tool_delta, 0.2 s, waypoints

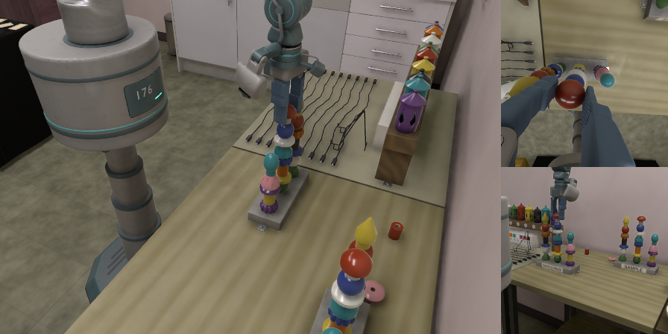R 73 457 756, 0 100 0, -63 0 -78, 44. Base. Camera 731, 0 62 78, 100 0 0

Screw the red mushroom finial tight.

R495500500500500527490 B500500500
